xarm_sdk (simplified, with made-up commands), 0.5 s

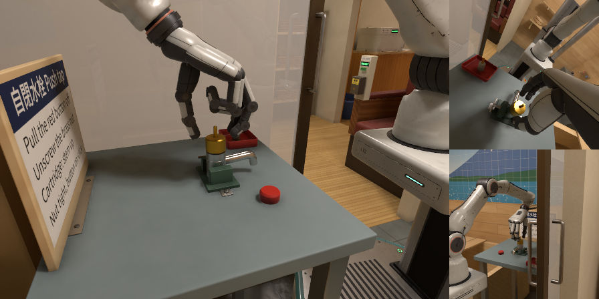R 592 -8 118, -1 1 -100, -100 -2 1, 59, tips 21 26 177, 34 106 178, 9 107 178, -14 58 91, -31 56 82. Base. Camera 671 504 297, -18 -90 -40, -98 20 -1
arm.set_servo_cartesian([591.7, -7.7, 117.8, 179.6, 0.5, -88.8])
arm.set_gripper_position(370)
arm.move_thumb(20.9, 26.0, 176.9)
arm.move_index(33.6, 106.5, 178.0)
arm.move_middle(8.5, 106.8, 178.0)
arm.move_ring(-14.2, 57.8, 91.0)
arm.move_little(-30.5, 56.2, 81.8)
base.move(0.0, 0.0, 0.0)

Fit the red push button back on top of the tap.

arm.set_servo_cartesian([553.9, 37.7, 163.4, 179.6, -0.1, -61.4])
arm.set_gripper_position(374)
arm.move_thumb(20.9, 25.7, 177.1)
arm.move_index(33.6, 106.8, 178.0)
arm.move_middle(8.4, 106.9, 177.9)
arm.move_ring(-14.2, 56.8, 93.9)
arm.move_little(-29.8, 55.3, 84.1)
base.move(-0.1, 0.0, 0.0)
